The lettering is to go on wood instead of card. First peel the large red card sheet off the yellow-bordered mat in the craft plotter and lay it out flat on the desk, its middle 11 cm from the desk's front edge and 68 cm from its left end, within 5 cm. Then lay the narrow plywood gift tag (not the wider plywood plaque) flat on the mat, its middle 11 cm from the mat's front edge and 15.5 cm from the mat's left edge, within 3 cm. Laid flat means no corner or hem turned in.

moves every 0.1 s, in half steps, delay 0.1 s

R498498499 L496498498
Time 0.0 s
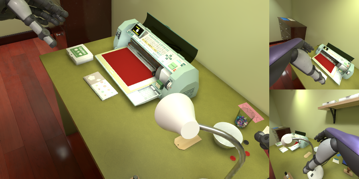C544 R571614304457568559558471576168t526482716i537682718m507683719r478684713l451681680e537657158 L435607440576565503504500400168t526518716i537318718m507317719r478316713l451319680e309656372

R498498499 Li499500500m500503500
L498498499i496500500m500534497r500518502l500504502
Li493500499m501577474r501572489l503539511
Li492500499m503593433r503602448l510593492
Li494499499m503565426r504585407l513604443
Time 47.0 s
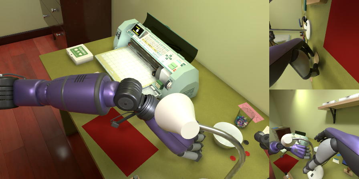C544 R571614304457568559558471576168t526482716i537682718m507683719r478684713l451681680e537657158 L567685374562567540447499585025t527455696i529383697m511424630r483430615l463432604e388647390

Lt502498500i501504501
L497506501t501500502i500500501
L497500501t500498503i500502500m500500498r500499498l501500499
L497492501t500496502i500503499m500501494r500500495l501499495
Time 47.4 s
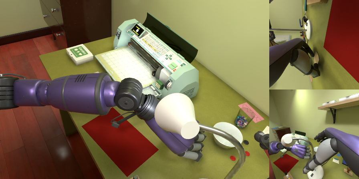C544 R571614304457568559558471576168t526482716i537682718m507683719r478684713l451681680e537657158 L567684374563567540447499585025t528455697i529384698m511424630r483430615l463432604e389647390

L497482501t501497501i501504498r500500495e519498494
L498472499t502494496i501507498m500500494r500500495l501499496e520496497
L492462494t502495496i501505499m500500494r500499495l501499496e518492500
L488456493m500500495r500499495l500499496
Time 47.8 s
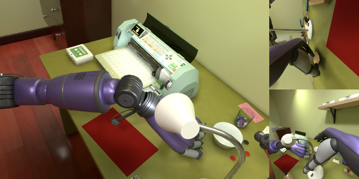C544 R571614304457568559558471576168t526482716i537682718m507683719r478684713l451681680e537657158 L567680374563567540447499585025t529455698i529384698m511424622r483430609l463430599e389647391

L489470494t500495498m500499496r499498497
L496490498i501506498r499498498
L501500498t500494498i501507498m500499498r499498498l500499498
Lm500499498r500498497
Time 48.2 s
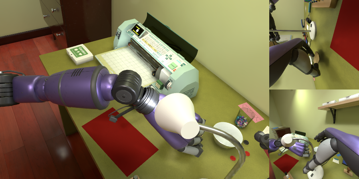C544 R571614304457568559559471576168t526482716i537682718m507683719r478684713l451681680e537657158 L566676373562567540447499585025t529455696i529384699m511423617r483428605l462429595e389645392

Lt500493498i501508497m500499496r500499496l500499497
Lm500499496r500499496l501499497
L498496499m500499496r499498496l500499497
L497496496m500499497
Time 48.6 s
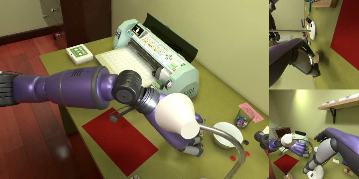C544 R571614304457568559558471576168t526482716i537682718m507683719r478684713l451681680e537657158 L566676373562567540447499585026t529455696i529384699m511422613r483426600l462428591e389645392

L497494496
hold
hold
hold
L478488502
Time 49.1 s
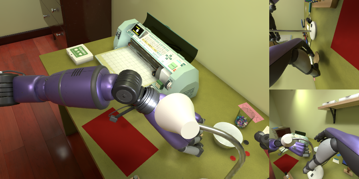C544 R571614304457568559558471576168t526482716i537682718m507683719r478684713l451681680e537657158 L566675373562567540447499585026t529455696i529384699m511421610r482425599l461427590e389645392

L457474504
L434462513
L421462521
L419464536
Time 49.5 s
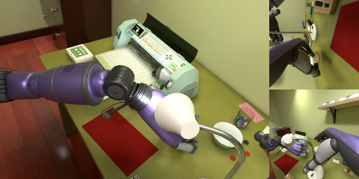C544 R571614304457568559558471576168t526482716i537682718m507683719r478684713l451681680e537657158 L558670374563567540447499585026t529455696i529384699m511421610r482425599l461427590e381644395

L423470552499502502500t499493498i502509497m500500499r500499499l501500499
L427482572
L434490589
L439496597
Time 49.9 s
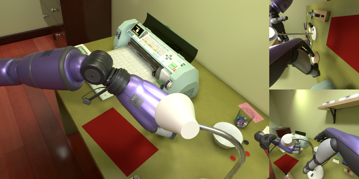C544 R571614304457568559558471576168t526482716i537682718m507683719r478684713l451681680e537657158 L541664384564566540448499585026t528455696i529384699m511421610r482425598l461427589e363636403

L441496598500500504500e457468520
L441496598501500503500
L440498599
L442498600501498503500
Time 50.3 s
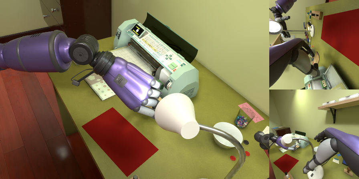C544 R571614304457568559558471576168t526482716i537682718m507683719r478684713l451681680e537657158 L528663405564566538449499586026t527455696i529384699m511421609r482425598l461427589e348627409

L442496600
L441498598
L441498598501500503500
L443500599
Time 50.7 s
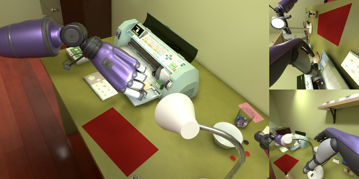C544 R571614304457568559558471576168t526482716i537682718m507683719r478684713l451681680e537657158 L515662426565566538450500586026t527455696i529384699m511421609r482425598l461427589e336620411

L446500601503498504500
L455506592
L468508585
L482514581
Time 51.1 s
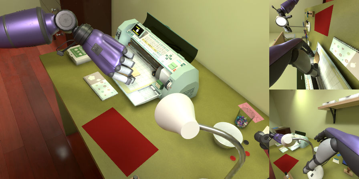C544 R571614304457568559558471576168t526482716i537682718m507683719r478684713l451681680e537657158 L504662447565566537451500587026t527455696i529384699m511421609r482425598l461427589e330617411

L491516577
L500518572e565514505
L506520574e574512506
L509522568
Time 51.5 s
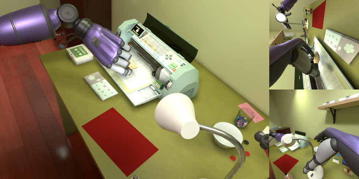C544 R571614304457568560559471576168t526482716i537682718m507683719r478684713l451681680e537657158 L502666464565567536451500587026t527455696i529384699m511421609r482425598l461427589e337619411

L509522559
L507518542
L503512524
L499512511
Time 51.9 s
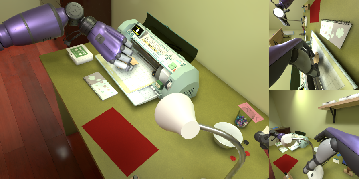C544 R571614304457568560559471576168t526482716i537682718m507683719r478684713l451681680e537657158 L504671477565567536451500587026t527455696i529384699m511421609r482425598l461427589e348621412

L499512506
L497516501
L496516498
L496508498
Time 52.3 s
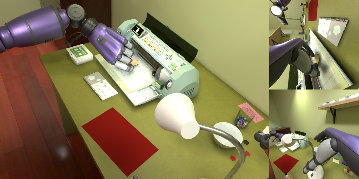C544 R571614304457568559558471576168t526482716i537682718m507683719r478684713l451681680e537657158 L505675479564567538450499587026t527455696i529384699m511421609r482425598l461427589e349622412

hold
hold
Lt501495499i501506498
Lt500498500i500502500
Lt500500499i500499500l500500501
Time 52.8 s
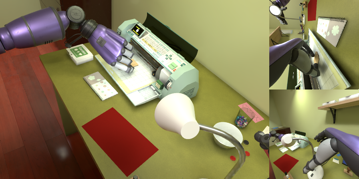C544 R571614304457568559558471576168t526482716i537682718m507683719r478684713l451681680e537657158 L505675479564567538450499586026t528455696i529384699m511421609r482425598l461427589e349623411

Lt498503505i500498500l500500501
Lt496502505i500497500l501500500
Lt499504501l501500500
Lt501499497
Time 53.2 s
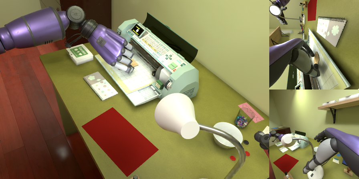C544 R571614304457568559558471576168t526482716i537682718m507683719r478684713l451681680e537657158 L505676479564567538450498586029t525458700i529383698m511421609r482425598l461427590e349623411

Lt503498497
Lt501498500i499496501
L495496497t499504504i499495502r501500500l500500499
L491494495t499502504i500495503
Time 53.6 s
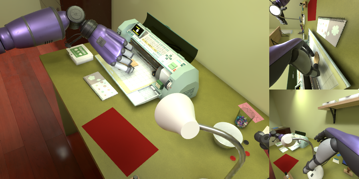C544 R571614304457568559558471576168t526482716i537682718m507683719r478684713l451681680e537657158 L505676479564567538450498586029t527456697i529381698m511421609r482425598l461427590e349623411

L489490494t497505507i498494509m500502509r501504505l501503506
L491488495t498503503i499497507m500501510r500502506l501502506
L494480499t500503502i499500504m500501510r500503511l501503510
L494468499t501501500m500500510r499502508
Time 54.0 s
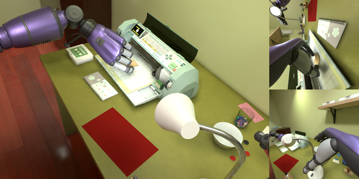C544 R571614304457568559558471576168t526482716i537682718m507683719r478684713l451681680e537657158 L503674478564567539450498586037t524461705i527373707m511423617r484428603l461430594e346622411

L491452495t502499500m500501509r499500506l501499505
L483442489500502500500t501499502i499498505m500501507r499500504l501500503e510478512
L467442480505506503500t501507512i500491512r500500504l501500503
L451446474511510506500t502513511i500488510m500500502
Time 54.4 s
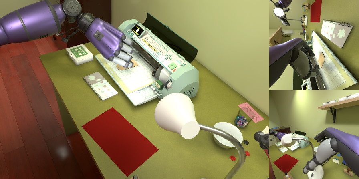C544 R571614304457568559558471576168t526482716i537682718m507683719r478684713l451681680e537657158 L502665477564567539450498587036t526461705i527374709m511424628r483428612l462430601e343618413

L437446464513514509500t501512508i500490506r500501503l501501502
L430444461515516510500t504508502
L430448461514516512500t503504501
L434454462514516512500t501502501i500499500
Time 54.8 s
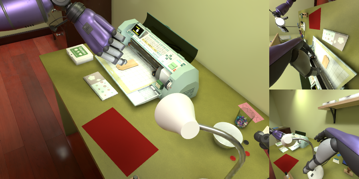C544 R571614304457568559558471576168t526482716i537682718m507683719r478684713l451681680e537657158 L490653469563566541458485589056t528475717i526361720m511424630r483430616l463432604e328607415

L445462471510514510500t496500500
L458472480505510507500
L475486491500506504500
hold
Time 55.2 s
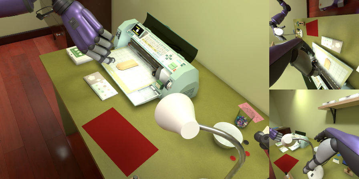C544 R571614304457568559558471576168t526482716i537682718m507683719r478684713l451681680e537657158 L479644462562566543467473590058t527476718i526360720m511424630r483430616l463432604e318596415

hold
hold
hold
hold
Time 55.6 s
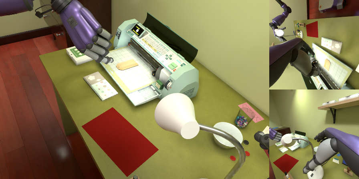C544 R571614304457568559558471576168t526482716i537682718m507683719r478684713l451681680e537657158 L478644462562567541469473591058t527476717i526360720m511424630r483430616l463432604e318596415

L494500499
L493502501
hold
hold
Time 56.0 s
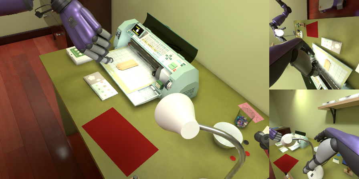C544 R571614304457568559558471576168t526482716i537682718m507683719r478684713l451681680e537657158 L478644462562567541469473591058t526476717i526360720m511424630r483430616l463432604e318596415

hold
hold
hold
hold
